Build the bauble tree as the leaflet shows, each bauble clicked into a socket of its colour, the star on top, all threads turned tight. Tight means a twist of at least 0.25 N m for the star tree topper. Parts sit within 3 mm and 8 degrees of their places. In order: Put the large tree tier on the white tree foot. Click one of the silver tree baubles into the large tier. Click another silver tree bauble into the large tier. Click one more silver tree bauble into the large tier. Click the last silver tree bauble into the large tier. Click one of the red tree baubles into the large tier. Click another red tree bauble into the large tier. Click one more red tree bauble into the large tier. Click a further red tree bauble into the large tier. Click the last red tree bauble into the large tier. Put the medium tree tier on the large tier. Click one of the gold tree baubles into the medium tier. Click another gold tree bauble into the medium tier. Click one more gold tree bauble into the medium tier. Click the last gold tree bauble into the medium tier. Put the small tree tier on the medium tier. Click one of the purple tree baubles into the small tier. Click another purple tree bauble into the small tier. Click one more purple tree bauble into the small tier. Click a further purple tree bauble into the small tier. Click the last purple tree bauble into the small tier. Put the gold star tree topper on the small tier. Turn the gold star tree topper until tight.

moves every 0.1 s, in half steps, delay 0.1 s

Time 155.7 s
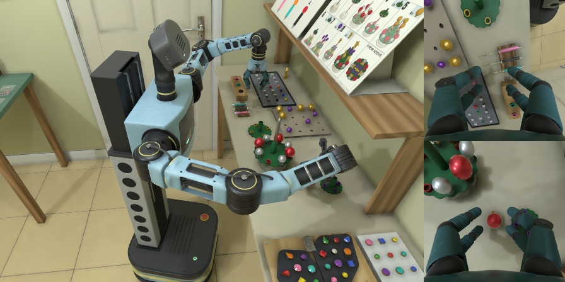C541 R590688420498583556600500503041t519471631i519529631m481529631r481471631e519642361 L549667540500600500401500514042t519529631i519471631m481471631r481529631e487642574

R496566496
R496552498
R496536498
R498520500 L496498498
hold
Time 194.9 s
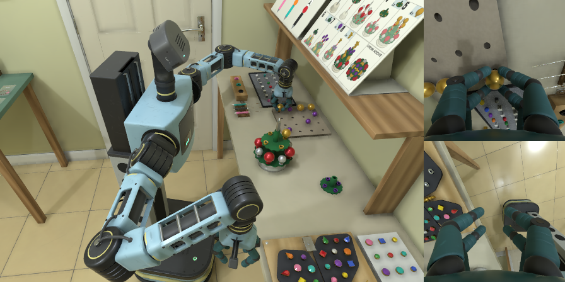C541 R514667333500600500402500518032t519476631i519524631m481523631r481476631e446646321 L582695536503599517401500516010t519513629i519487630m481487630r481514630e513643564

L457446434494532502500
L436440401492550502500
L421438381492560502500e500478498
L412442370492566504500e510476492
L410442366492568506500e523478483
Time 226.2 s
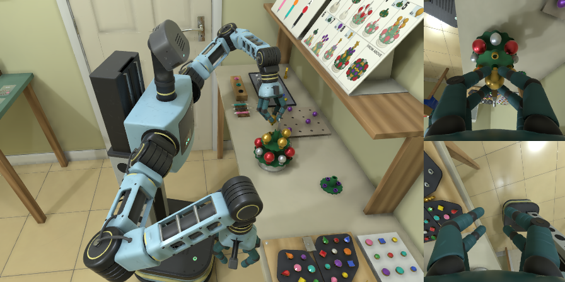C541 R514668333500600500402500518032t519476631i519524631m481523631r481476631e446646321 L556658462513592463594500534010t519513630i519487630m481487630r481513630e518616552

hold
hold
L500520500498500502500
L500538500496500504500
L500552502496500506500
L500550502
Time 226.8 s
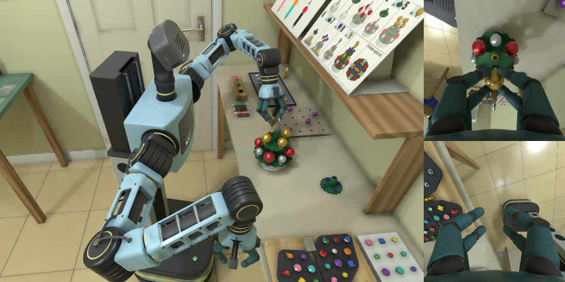C541 R514668333500600500402500518032t519476631i519524631m481523631r481476631e446646321 L556660462512592463594501534010t519513630i519487630m481487630r481513630e518617553

L498540502498500504500
L498530502
L498522502
L498516502
hold
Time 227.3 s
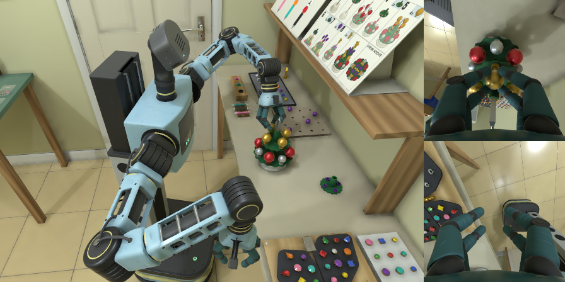C541 R514668333500600500402500518032t519476631i519524631m481523631r481476631e446646321 L556668462510592461594505534010t519513630i519487630m481487630r481513630e519620553

hold
hold
Li501514494m501515494r501483493
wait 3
L498506500
L498512498
L498518498
L500522498
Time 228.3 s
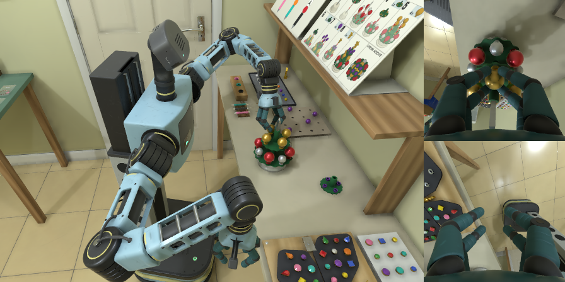C541 R514667333500600500402500518032t519476631i519524631m481523631r481476631e446646321 L556669462510592461594504534009t519513630i519487630m481487630r481513630e519620554

L500522498
L500518498
L498508500
L498500502
L498492502
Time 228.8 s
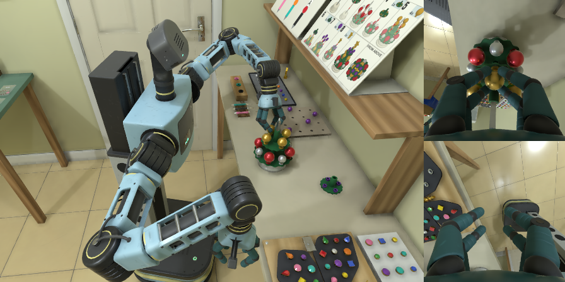C541 R514667333500600500402500518032t519476631i519524631m481523631r481476631e446646321 L556670462510591461594504534009t519513629i519488630m481487630r481513630e520621554

L498488502
hold
hold
hold
hold
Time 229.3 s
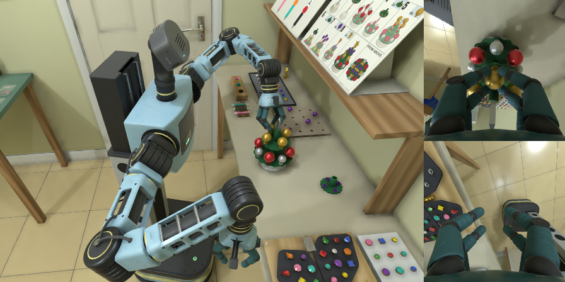C541 R514668333500600500402500518032t519476631i519524631m481523631r481476631e446646321 L556669462510592461594505534009t519513630i519487630m481487630r481513630e519620553

L498498502
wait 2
L498502502t500496499i500508497m500508497r500492497
L498504502t500500499i500500499m500501500r500499500
L498506502t500502500i500498500m500498500r500502500
L498506502t500504500i500496500m500496500r500504500
hold
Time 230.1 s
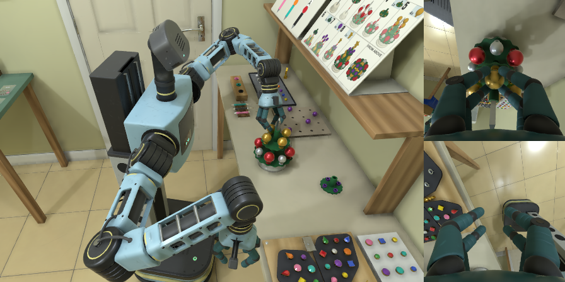C541 R514668333500600500402500518032t519476631i519524631m481523631r481476631e446646321 L556669462510592461594505534012t519514630i519486630m481486631r481515631e519621554

L498498502
L498480502m500498500e496488498
L504460504
L525440517500506498500t500501500i500498500m500498500r500502500
L553432528498510496500t500502501m500498500
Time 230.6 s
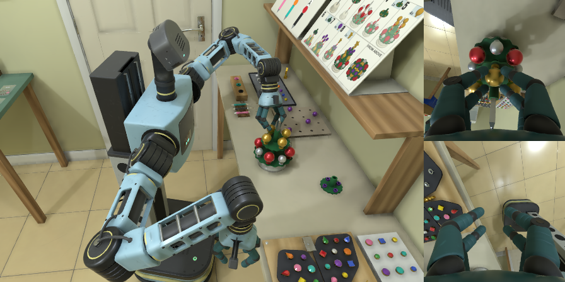C541 R514668333500600500402500518032t519476631i519524631m481523631r481476631e446646321 L556667462510592461594505534018t519518630i519483630m481482631r481518631e519619553

L589444512488504493500i500497501m500498500r500502500
L615466485475492487500t500502501
L624492445467480483500
L623512417463470480500e544504454
L612528399463468480500e550502442
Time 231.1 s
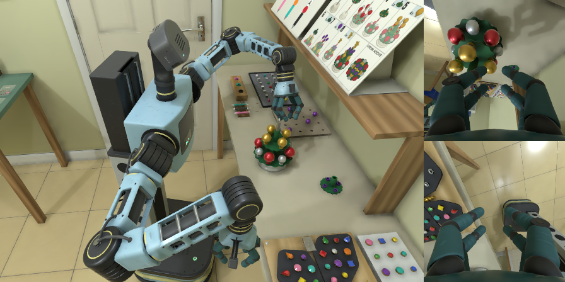C541 R514667333500600500402500518032t519476631i519524631m481523631r481476631e446646321 L571658463513588455594503533023t519520631i519480631m481480631r481520631e522619550

L603540389465472479500
L595554388471480481500
L591566386477490483500
L587576388483500487500
L583580390490508490500
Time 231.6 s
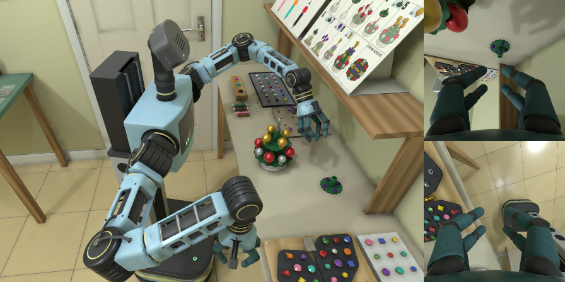C541 R514667333500600500402500518032t519476631i519524631m481523631r481476631e446646321 L595665440532573440587502549024t519520631i519480631m481480631r481520631e533621536

L574574403494512494500
L563564417498514496500
L545546440500512496500
L530532461500508496500
L515518479
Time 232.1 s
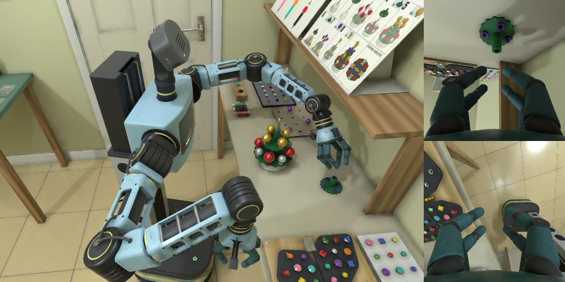C541 R514668333500600500402500518032t519476631i519524631m481523631r481476631e446646321 L610679421529570435591501541024t519520631i519480631m481480631r481520631e543634514

hold
hold
hold
hold
hold
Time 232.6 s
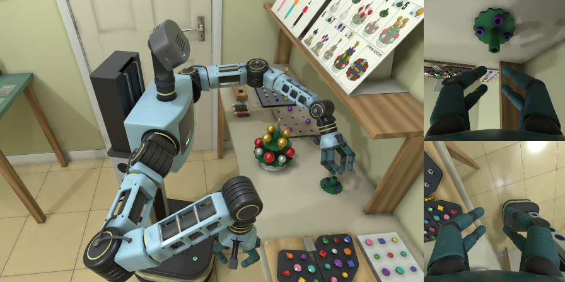C541 R514668333500600500402500518032t519476631i519524631m481523631r481476631e446646321 L612682418529569434592500540024t519520631i519480631m481480631r481520631e544637510

hold
L498522502t500508500i500492500m500492500r500508500
L498546502
L498562502498502502500
L498558502
L498546502
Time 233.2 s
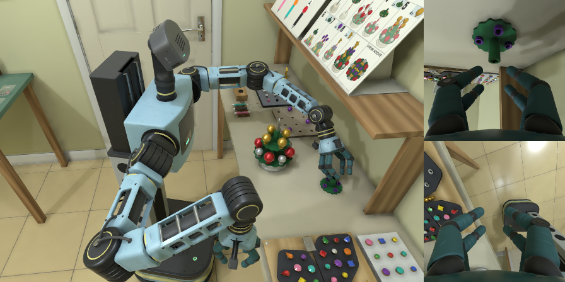C541 R514668333500600500402500518032t519476631i519524631m481523631r481476631e446646321 L612687418529569434592500540038t519527631i519473631m481473631r481527631e544639510

L496532502500500500500
L498518502
hold
hold
hold
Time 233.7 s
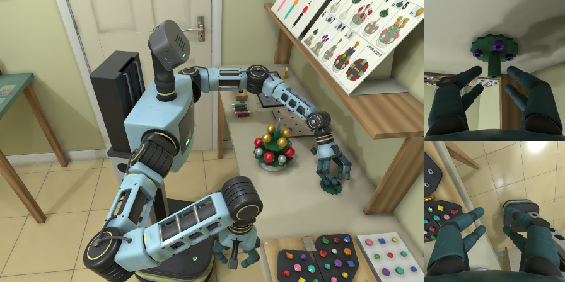C541 R514668333500600500402500518032t519476631i519524631m481523631r481476631e446646321 L612694418528569434592501539040t519528631i519472631m481472631r481528631e544643509

hold
Lt500488500i500512500m500511500r500488500
L498500502
Lt500488500i500512500m500511500r500488500
Li500506500m500511500r500493500
L498498502t499500500i500501500m500504500r500495500
L496494502m500504500r500495500
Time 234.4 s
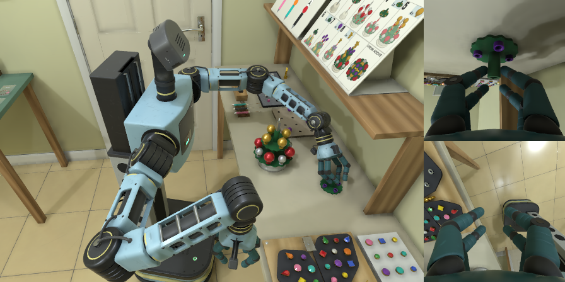C541 R514668333500600500402500518032t519476631i519524631m481523631r481476631e446646321 L612694418528569434592501539018t519516631i519482632m481484631r481516631e544643509

L496476502t500493497i500510496m500507497r500492497
L494454504t500481492i500527487m500522488r500477488
L480424511496496498500t500473486i500539476m500534477r500467477
L463398522492494496500t500472484i500541472m500531477r500469476
L439382535488494495500t500473485i500541472m500529479r500471478
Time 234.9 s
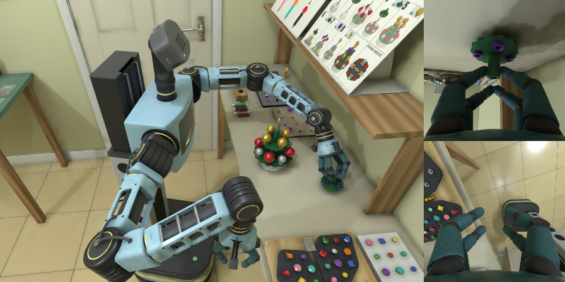C541 R514668333500600500402500518032t519476631i519524631m481523631r481476631e446646321 L612689418529569434592500540014t519514630i519484631m481495627r481505627e544640511

L424374545484496493500
L412374552484504493500
L408372554484514495500e454456598
L410372556490526496500
L410372558494536498500
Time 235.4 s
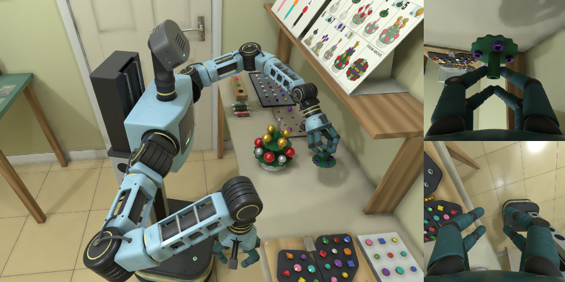C541 R514668333500600500402500518032t519476631i519524631m481523631r481476631e446646321 L598664426533561428591500541013t519514630i519484631m481495627r481505627e538626530

L411374562498548500500
L405380564502556502500
L397394568510564504500
L389412571514568503500
L391442567518564501500
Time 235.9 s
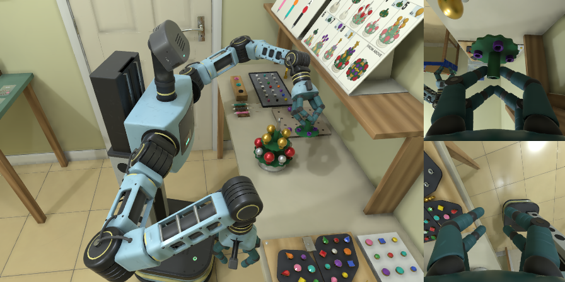C541 R514668333500600500402500518032t519476631i519524631m481523631r481476631e446646321 L579640438510560421599500513013t519514630i519484631m481495627r481505627e531625543

L400470558516556499500
L424492543514542499500
L447504530510528500500
L471506517
L484504509
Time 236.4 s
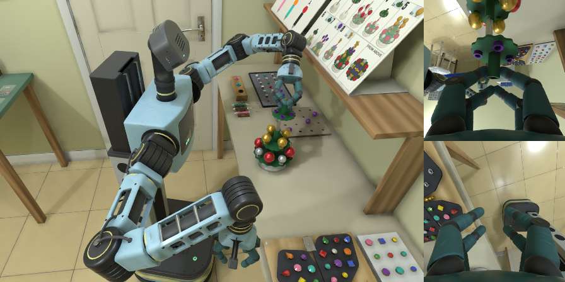C541 R514668333500600500402500518032t519476631i519524631m481523631r481476631e446646321 L561634449485568429598500479013t519514630i519484631m481495627r481505627e528624546

hold
Lt500474486i499542471
hold
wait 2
L500508498504506504500
L500516496508508506500
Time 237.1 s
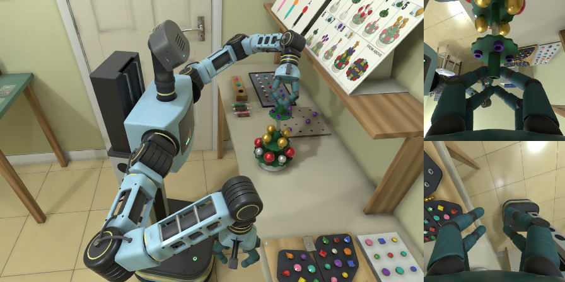C541 R514668333500600500402500518032t519476631i519524631m481523631r481476631e446646321 L559634450482569430597500476013t519514630i519484631m481495627r481505627e528625546

L500524494508508506500
L500526496
L498528500
L498530502e498506506
L498530502
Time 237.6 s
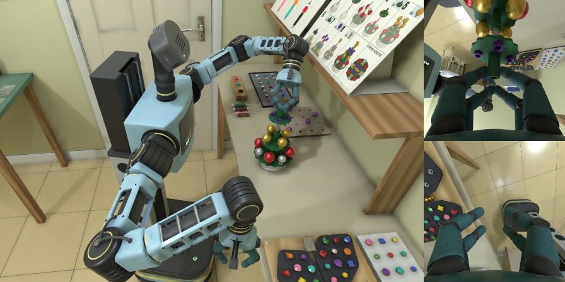C541 R514668333500600500402500518032t519476631i519524631m481523631r481476631e446646321 L560638449477571434596504472013t519514630i519484631m481495627r481505627e530625544

L498528502i499542471
L498520502i499542471
Li499542471
Li499542470
Li499542470
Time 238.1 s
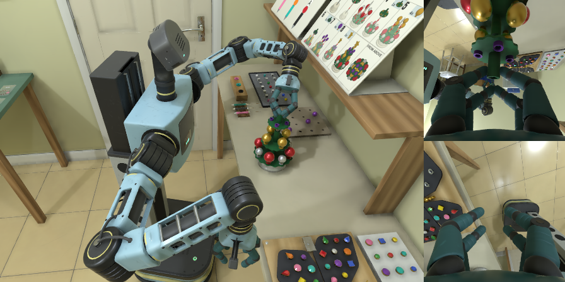C541 R514668333500600500402500518032t519476631i519524631m481523631r481476631e446646321 L560644449477571434596504472013t519514630i519484631m481495627r481505627e529626545

Li499542470
Li499542470
L498504502i498542470
L498518502i498542470
L498532502i498542470
L498546502i498542470
L498546502i498542470
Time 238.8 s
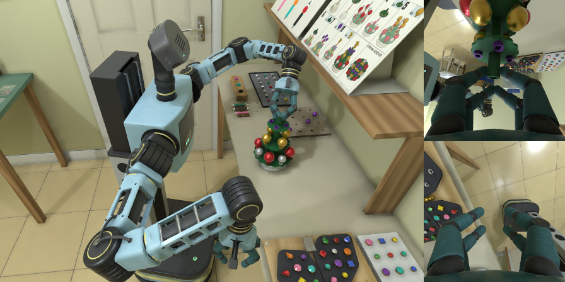C541 R514668333500600500402500518032t519476631i519524631m481523631r481476631e446646321 L560647449477571433596504472013t519514630i519484631m481495627r481505627e529627546

L498536502i498542470
L498520502i498542470
Li498542470
L498504502i498542470
Li498542470
Li498542470
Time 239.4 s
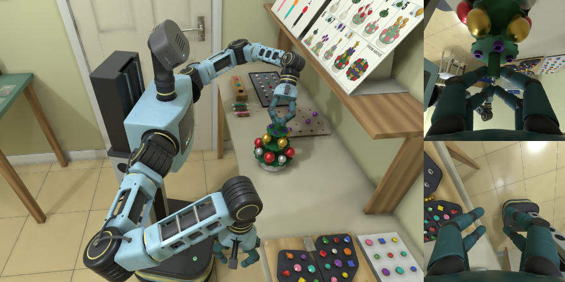C541 R514667333500600500402500518032t519476631i519524631m481523631r481476631e446646321 L560653449478571433596504472013t518514630i519484631m481495627r481505627e529630547

Li498542470
Lt500480491i498534480m500522485r500478485
L498504500t500493498i499513495m500508496r500492496
Lt500501500i500499500m500499500r500501500
Lt500503500i500497500m500497500r500503500
Lt500505500i500495500m500495500r500505500
Lt500511500i500490500m500486502r500515502
L498496502t500511501m500485503r500516503
L498478506500498500500t500506501i500495500m500486503r500514503
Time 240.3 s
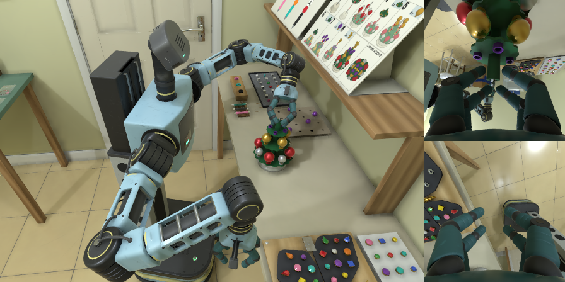C541 R514668333500600500402500518032t519476631i519524631m481523631r481476631e446646321 L560653449477571434596504472025t518520630i519478631m481489628r481511628e529630547

L501464518502494500500i500499500m500491502
L508470554510476498500r500505501
L516492593516456495500
L523518627522436495500m500498500
L530534647526424497500
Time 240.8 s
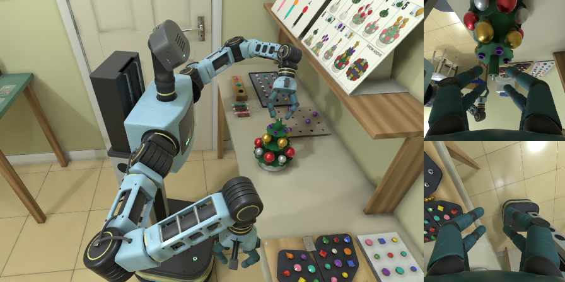C541 R514668333500600500402500518032t519476631i519524631m481523631r481476631e446646321 L561649455485574435598504482036t518526631i519474631m481475631r481525631e525629551

L537548653526416501500
L543556652524410505500
L543560652522404505500
L541562652520402507500
L539562650516400507500
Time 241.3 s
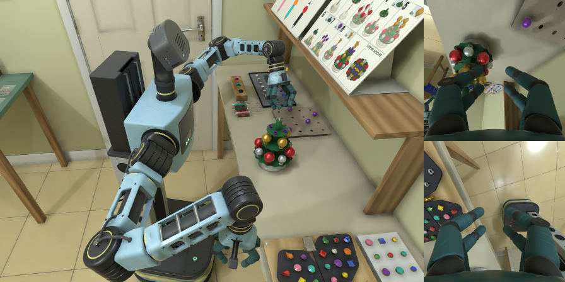C541 R514668333500600500402500518032t519476631i519524631m481523631r481476631e446646321 L571660488522585451589503545036t518526631i519474631m481474631r481526631e508634566

L534560645512402505500
L529552627508414504500
L523542605506430502500
L513528568504454502500
hold
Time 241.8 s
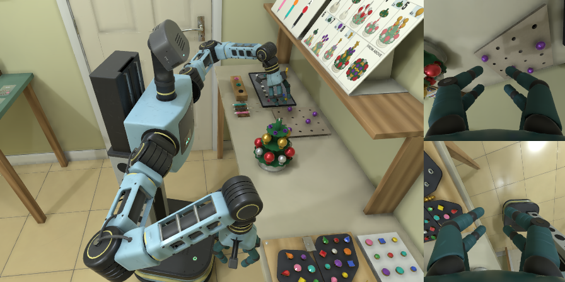C541 R514667333500600500402500518032t519476631i519524631m481523631r481476631e446646321 L578671514541588476548502588036t518526631i519474631m481474631r481526631e496641572

L501506514
L500500504502496500500
hold
hold
hold
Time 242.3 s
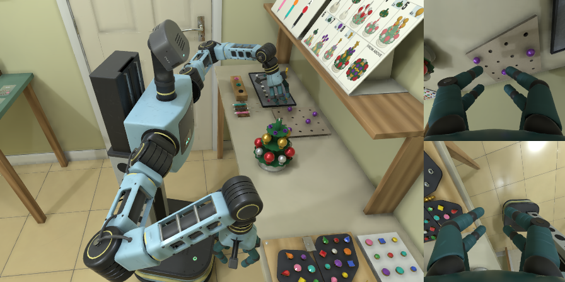C541 R514667333500600500402500518032t519476631i519524631m481523631r481476631e446646321 L578672517542589480541501591036t518526631i519474631m481474631r481526631e495642572

R498494500e498492498 L498494500
R498482500e498478500 L498482500e500482500
R498464500e498460500 L498464500e500464500
R498446500e500446500 L498446500e500450500
R498434500e502438500 L498434500e502440500
R498430500e504436500 L498430500e502438500
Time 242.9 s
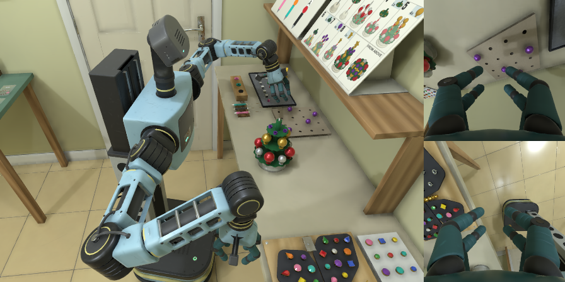C541 R514664333500600500402500518032t519476631i519524631m481523631r481476631e446641321 L578669517542589480541501591036t518526631i519474631m481474631r481526631e495637572

R498434502e502438500 L498436502e502438500
R498448502e498444500 L498450502e498442500
Re496462498 L498470502
R498486500 L498486500
hold
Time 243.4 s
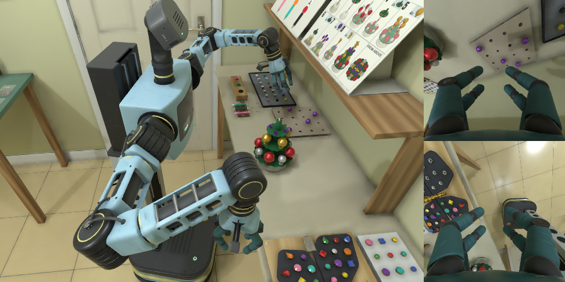C541 R514651333500600500402500518032t519476631i519524631m481523631r481476631e446629321 L578656517542589480541501591036t518526631i519474631m481474631r481526631e495625572

hold
hold
hold
L512510499500500498500
L528524497
